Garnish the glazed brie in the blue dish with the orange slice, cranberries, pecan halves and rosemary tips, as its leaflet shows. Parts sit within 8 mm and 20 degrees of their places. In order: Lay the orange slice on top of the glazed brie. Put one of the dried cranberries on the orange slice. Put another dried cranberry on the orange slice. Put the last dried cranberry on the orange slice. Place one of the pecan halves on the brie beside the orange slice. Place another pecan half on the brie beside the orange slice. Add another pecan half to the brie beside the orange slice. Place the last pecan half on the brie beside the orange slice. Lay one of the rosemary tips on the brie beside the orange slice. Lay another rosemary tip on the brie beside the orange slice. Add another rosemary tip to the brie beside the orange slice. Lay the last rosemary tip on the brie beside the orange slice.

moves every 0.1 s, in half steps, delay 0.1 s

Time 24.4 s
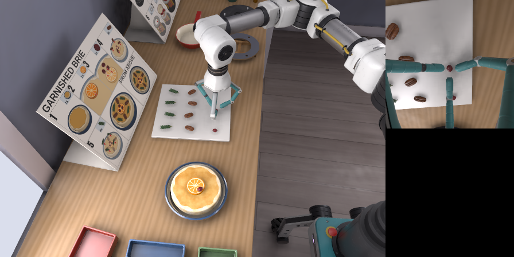C554 R509708414500600500575500434024t500482667i516509668m484509667e583644463

R502512499
R502506499t500502500i498499500m502499500
Rt500504500i496497500m504498500
Rt500504501i496497500m504498500
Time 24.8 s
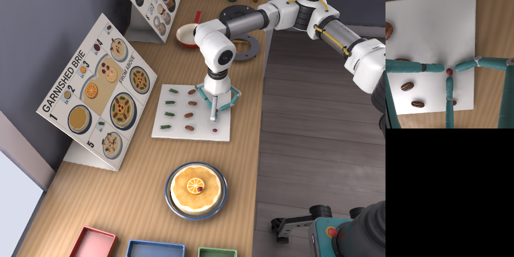C554 R509711414499600500575500434023t500482667i516509668m484509667e583644464

Rt500504501i496498500m504498500
Rt500504501i496498500m504498500
Rt500504501i496498500m504498500
R503500496501498497500t500499500i499499499m501499499
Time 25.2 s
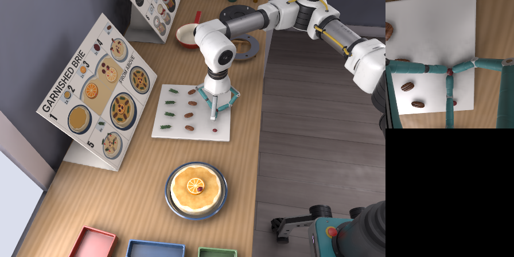C554 R509711414499600500575501434011t500488667i510506668m489506668e583645464

Rt500502498i496498497m504498497
R503500496m505497497
R501486497500500500500m504498498
R503470496i496498498
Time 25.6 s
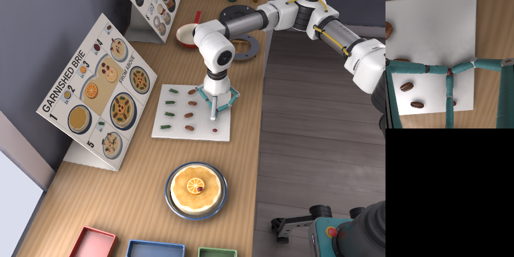C554 R509711414500600500575500434010t500489666i510506667m490506667e583645463

R499446489
R495428473
R483422439500498500500e450474476
R473426402500496500500e424472460
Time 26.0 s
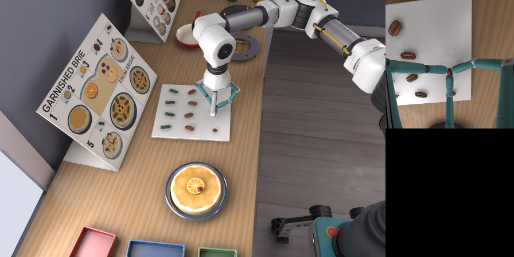C554 R509703412500600500575500434010t500489666i510505667m490506667e582643463

R463446366500494500500
R456466338500494500500
R453484324500494500500
R451492319500494500500
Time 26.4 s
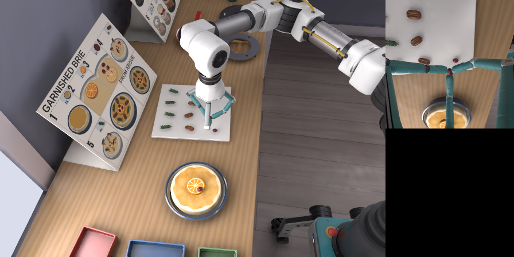C554 R502695390500600500577500436010t500489666i510505667m490506667e566639454

R452496318500492500500e382492383
R453496320
R455498328499494503500
R458498342499494503500
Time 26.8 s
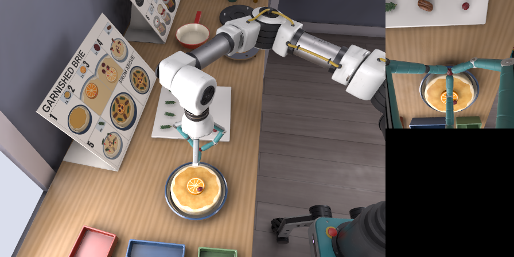C554 R493695360501600500580500439010t500489666i510505667m490506667e545637434

R468498375
R478498412
R489498452498498501500
hold
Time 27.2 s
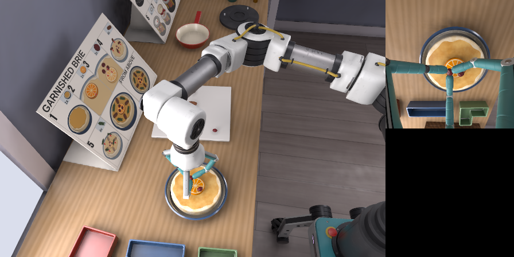C554 R488695341500600501581500441010t500489666i510505667m490506667e534636416

hold
R503498496
hold
hold
R502510499
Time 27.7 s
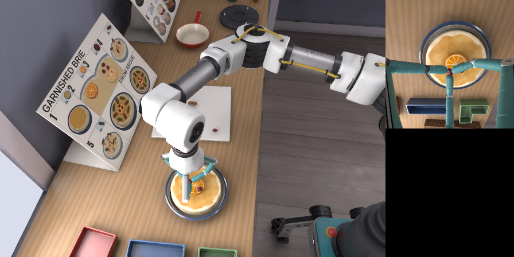C554 R487695339500600500581500442010t500489666i510505667m490506667e533636414

R502522499
R502530499
R502528499
R502520499501500502500
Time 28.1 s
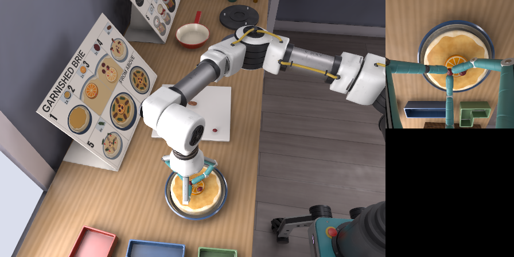C554 R487698339500600500581500442010t500489666i510505667m490506667e533638415

R501512497i497498499m502498499
Rt500501500i499499500m501499500
Rt500499500i501500500m500501500
Rt500499500i501501500m499501500
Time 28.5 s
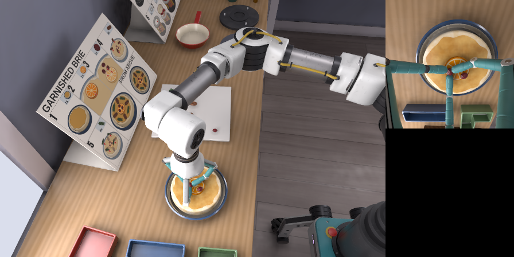C554 R487701339500600500581500442011t500488667i510505667m490506667e533639415

R504498498t500498500i502501500m498501500
Rt500497500i502502500m498501500
hold
Ri502501500m498501500
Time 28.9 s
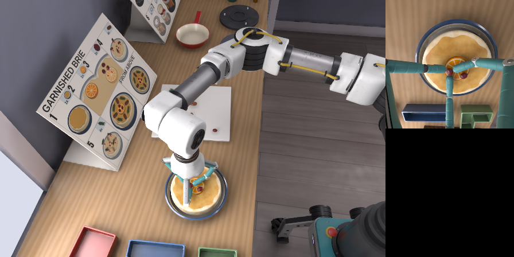C554 R487701339500600500581500442016t500485667i513507667m488507667e533639415

Rt500499501
R502488499
R502478499
R504468507500502500500i500501500
R510466520500504500500t500497500i502502500m498502500
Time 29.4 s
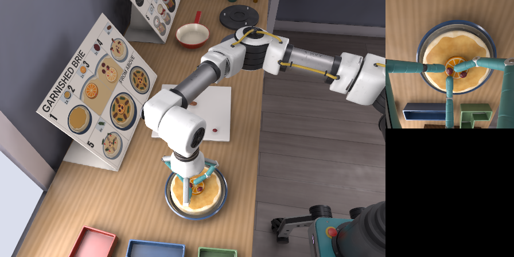C554 R487699339500600500581500442019t500484667i514508667m486508667e533639415

R521472550500510500500
R534482584500514500500t500498500m498501500
R546490618500520500500
R555498643502524499500
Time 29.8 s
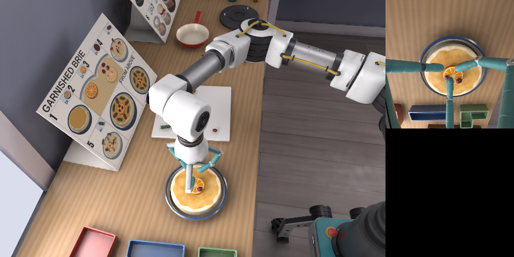C554 R491695349499600500578500437025t500481667i516510668m484509668e536637421

R561506655502528499500e597508626
R563514659502528499500e609510622
R559526652499528498500e615514612
R554534638501524497500
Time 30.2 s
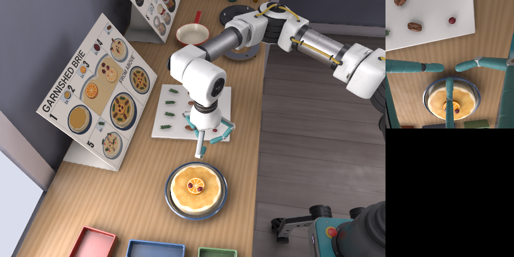C554 R500697374499600500567501426025t500481667i516510668m484509668e551638442

R544536608501520497500
R531530574502514499500
R518518540
hold
